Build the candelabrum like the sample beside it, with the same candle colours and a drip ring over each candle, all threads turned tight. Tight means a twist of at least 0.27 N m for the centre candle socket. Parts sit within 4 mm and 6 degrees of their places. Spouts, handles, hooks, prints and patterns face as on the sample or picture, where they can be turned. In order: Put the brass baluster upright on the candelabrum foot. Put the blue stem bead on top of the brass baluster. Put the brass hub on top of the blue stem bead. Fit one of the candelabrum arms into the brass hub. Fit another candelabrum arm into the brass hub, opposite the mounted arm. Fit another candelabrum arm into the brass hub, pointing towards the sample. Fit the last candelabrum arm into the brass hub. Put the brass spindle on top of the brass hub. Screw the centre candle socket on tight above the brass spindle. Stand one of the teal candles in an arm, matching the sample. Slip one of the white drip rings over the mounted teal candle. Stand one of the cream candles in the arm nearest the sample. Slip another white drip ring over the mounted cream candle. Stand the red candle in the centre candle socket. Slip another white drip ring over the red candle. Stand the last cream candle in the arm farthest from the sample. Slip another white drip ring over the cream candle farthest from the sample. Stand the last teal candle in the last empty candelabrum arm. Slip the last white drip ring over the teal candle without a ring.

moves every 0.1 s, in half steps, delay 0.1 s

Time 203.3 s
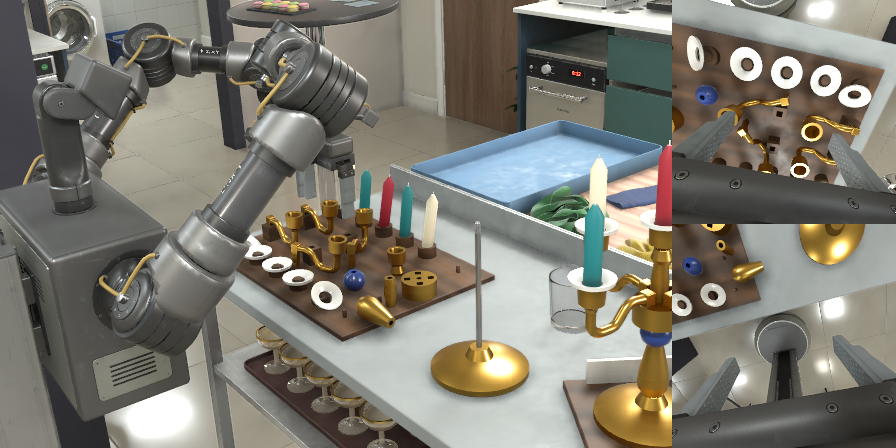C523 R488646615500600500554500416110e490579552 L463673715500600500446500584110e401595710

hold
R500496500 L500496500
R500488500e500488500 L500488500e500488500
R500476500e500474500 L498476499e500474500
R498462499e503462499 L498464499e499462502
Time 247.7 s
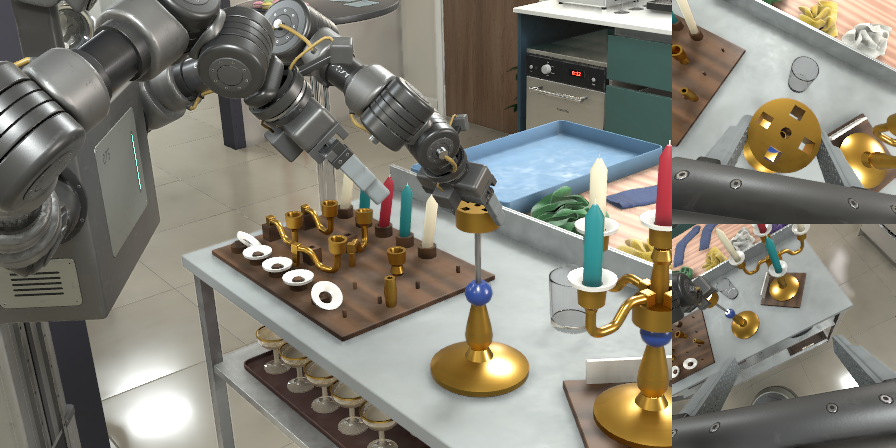C523 R502594507556578528535508407110e426555440 L550649603540579546576500435072e481572611

L498572499
L500580500
L498584499
L496574499501500498500
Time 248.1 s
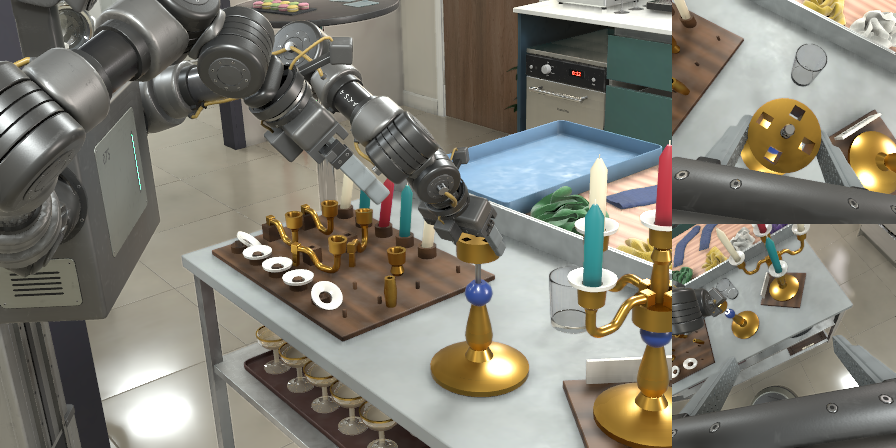C523 R502594507556578528535508407110e426555440 L550665603540579546576500435072e484581610

L496552499
L498530499e508534502
L498512499e505520504
hold
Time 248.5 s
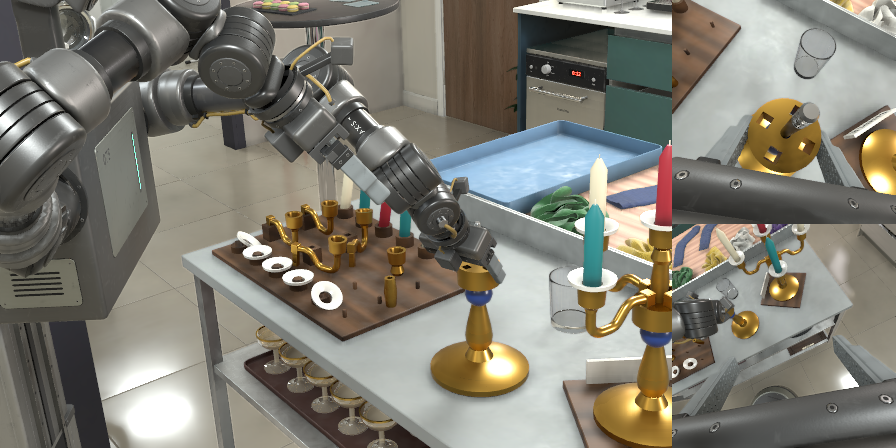C523 R502594507556578528535508407110e426555440 L550676603540579547576500435072e486591610

hold
hold
L497502501500500500514
hold
hold
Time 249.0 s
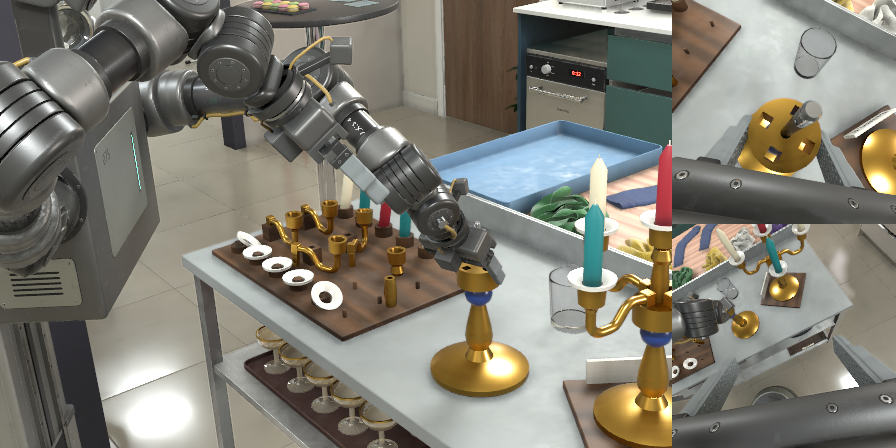C523 R502594507556578528535508407110e426555440 L549676603540579547576499435072e486591610

L500500500
L500498500
L494486492
L486474485
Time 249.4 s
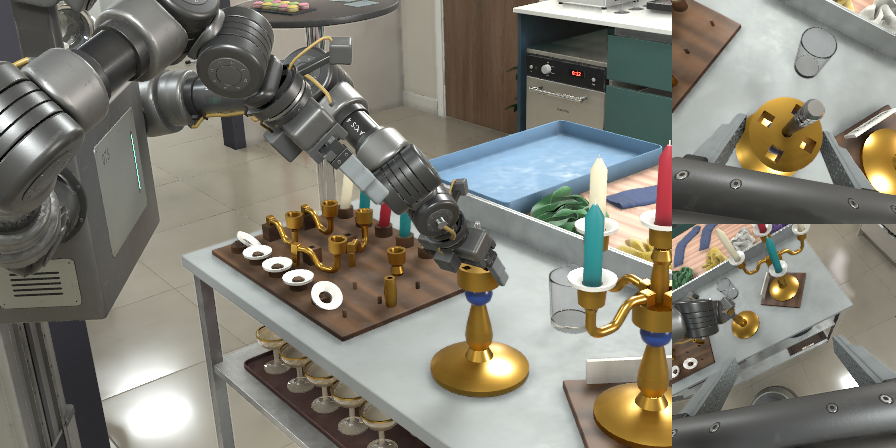C523 R502594507556578528535508407110e426555440 L549676603540579547576499435086e486592610

L480462477
L477456474
L480460477
L486472485
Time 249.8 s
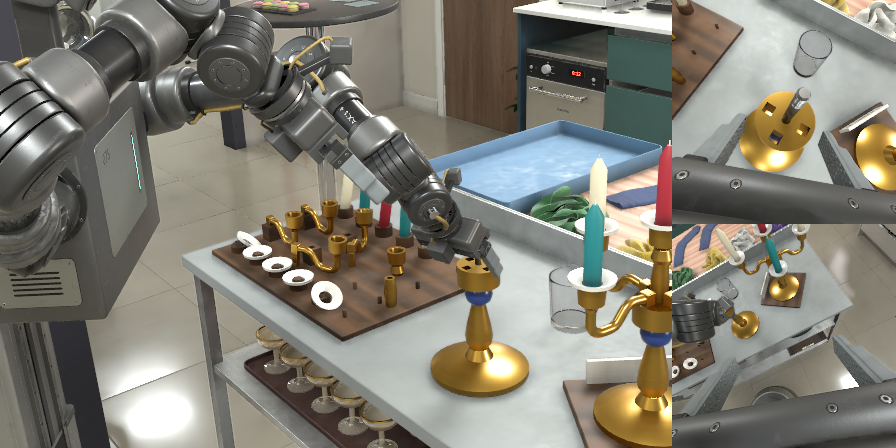C523 R502594507556578528535508407110e426555440 L546669599541579547576499435086e485586608

L494486494
hold
hold
hold
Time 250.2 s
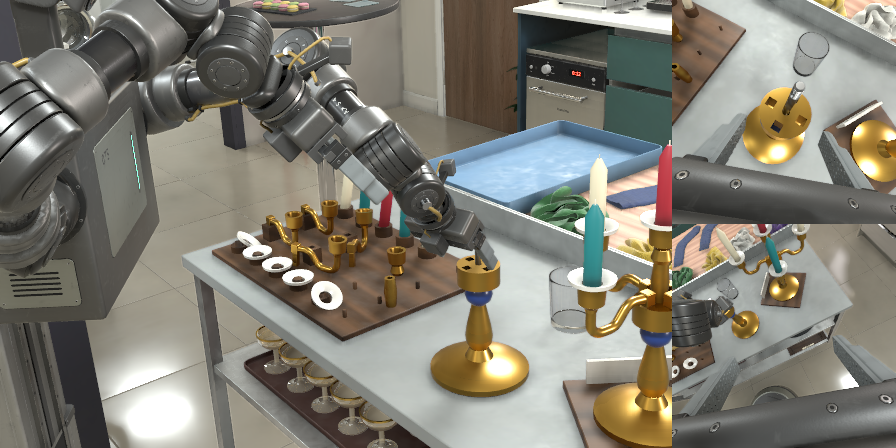C523 R502594507556578528535508407110e426555440 L544665597540579547576499435086e483584607

hold
hold
L478494516500506506460
L458488533500512513460e507450552
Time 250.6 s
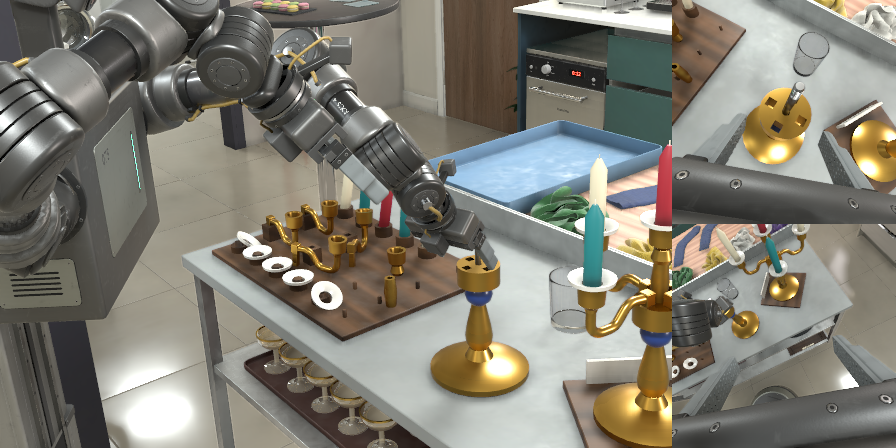C523 R502594507556578528535508407110e426555440 L543665597540579546576500435086e483584607

L439484554500518519460e502428568
L424486568501522523460e499426584
L416488581502524526464e501438599
L417494583502526526500e498448606
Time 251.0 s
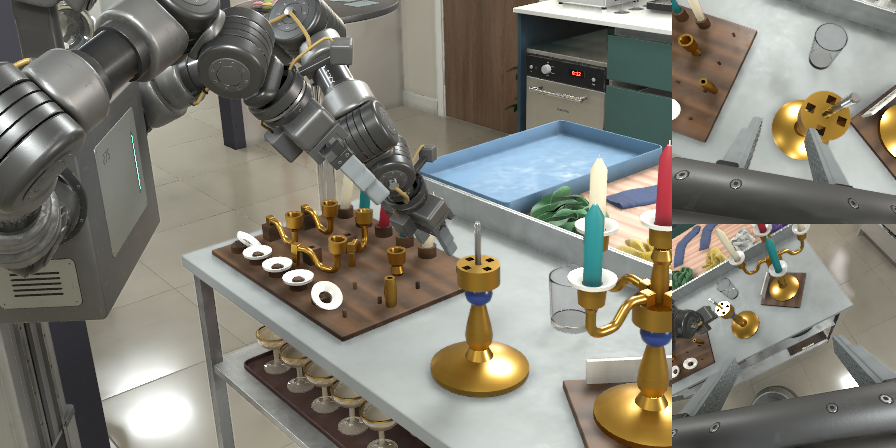C523 R502594507556578528535508407110e426555440 L528662611534584542563512424046e484568626

L423502585500526527500
L429508587500526527500
L433514592499528525500
L437520595499528525500
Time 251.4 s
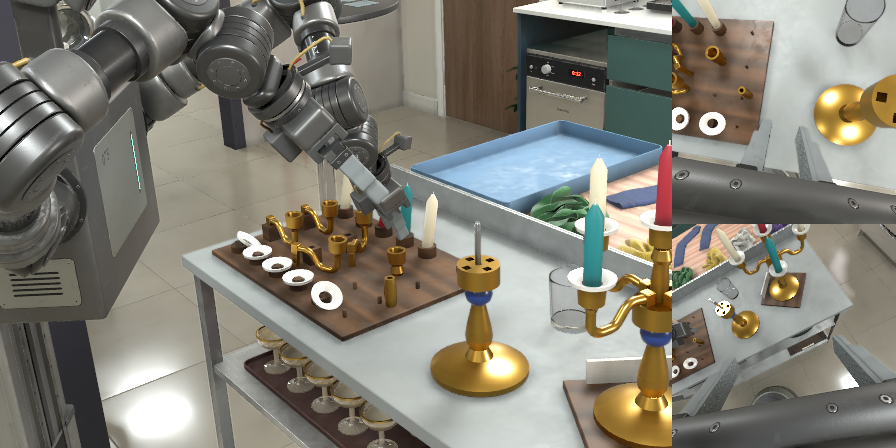C523 R502594507556578528535508407110e426555440 L515663626527589536547521414030e484562643

L441524595497528522500
L445528596497528522500
L445530594497528522500
L447530595496528520500
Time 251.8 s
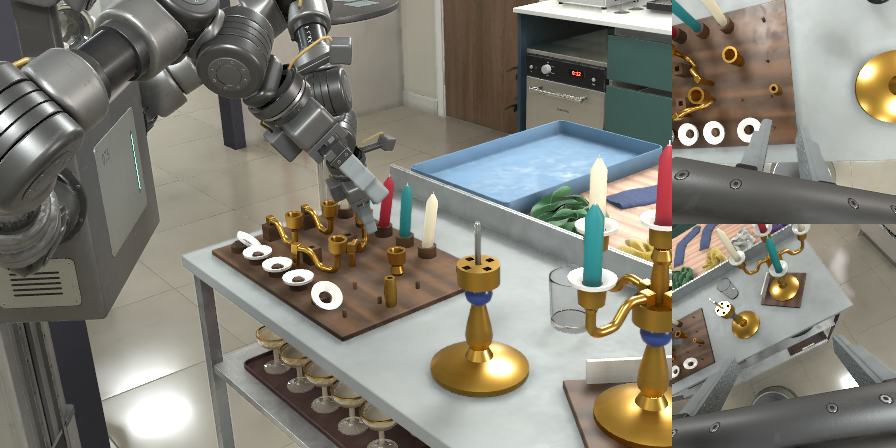C523 R502594507556578528535508407110e426555440 L503668646520593530524525406030e481563667

L447530595496528520500
L447530597496528520500e448542626
L445530596494528519500e436546625
L445530596494528519500e425562627
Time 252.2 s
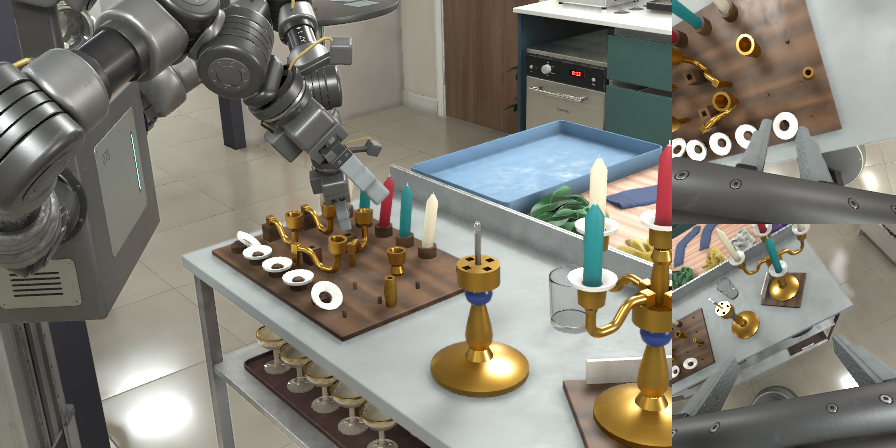C523 R502594507556578528535508407110e426555440 L492675666512597523501523403030e472570693

L447528595495530517500
L447530595493530517500
L447530595491530516500
L448528593491530516500
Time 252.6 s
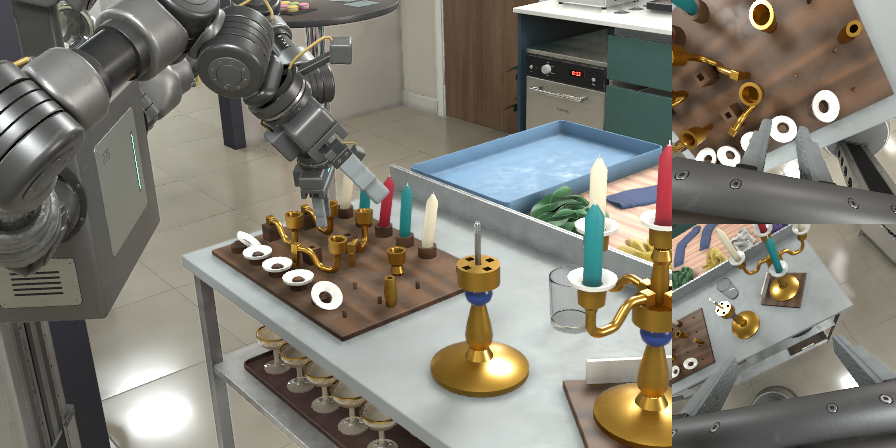C523 R502594507556578528535508407110e426555440 L481681686504599516478516404030e454581718

L448528593491530514500e396562566
L447530595491530514500
L448530593491530514500
L452532586492528512500
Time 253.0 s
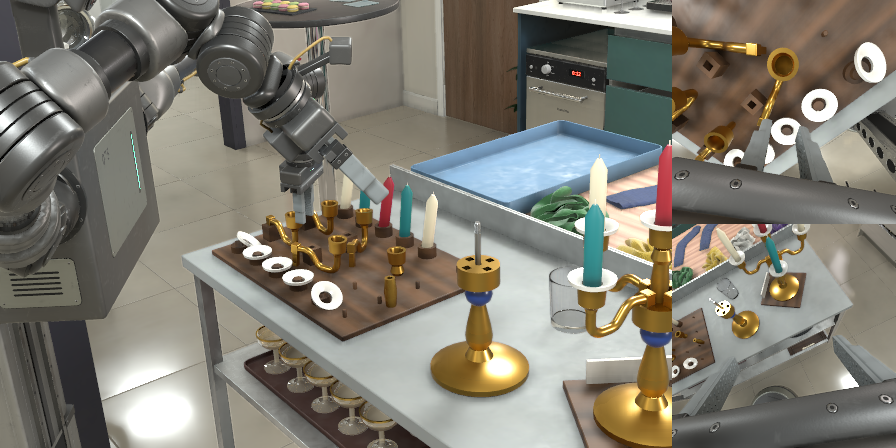C523 R502594507556578528535508407110e426555440 L468688708495600508454505411030e427597735

Re500500500 L468538557493520508500e448544517
L485538529497510503500
L495526509
hold
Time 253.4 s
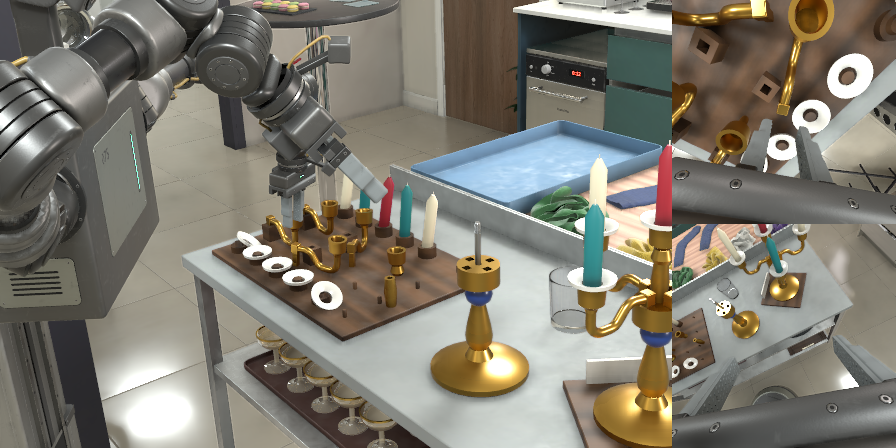C523 R502594507556578528535508407110e426555440 L463695717492600505446500416030e420603737

hold
hold
hold
hold
